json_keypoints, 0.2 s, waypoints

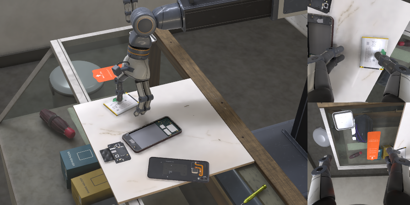R 640 -197 184, 0 0 -100, 0 100 0, 126, tips 0 -75 146, 12 74 147, -12 74 147. L 725 83 32, 22 18 -96, 31 -94 -11, 72, tips 0 47 143, 12 -42 145, -12 -42 144. Camera 1130 1116 971, -32 -70 -64, -92 39 4
{"right": {"points": [640.4, -196.7, 303.9, 640.2, -269.8, 183.9, 640.2, -123.7, 183.9], "thumb": [0.0, -74.9, 145.6], "index": [11.5, 73.6, 146.7], "middle": [-11.5, 73.6, 146.7]}, "left": {"points": [699.2, 61.4, 147.1, 739.5, 39.9, 26.9, 710.7, 127.0, 37.1], "thumb": [0.0, 47.0, 143.2], "index": [11.5, -42.4, 144.5], "middle": [-11.5, -42.4, 144.4]}}

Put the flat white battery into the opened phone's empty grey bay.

{"right": {"points": [640.6, -196.5, 303.9, 640.4, -269.6, 184.0, 640.4, -123.5, 183.9]}, "left": {"points": [689.7, 68.8, 142.7, 726.0, 56.3, 22.6, 702.1, 129.2, 32.8], "thumb": [0.0, 41.8, 144.1], "index": [11.5, -42.3, 144.6], "middle": [-11.5, -41.7, 143.8]}}
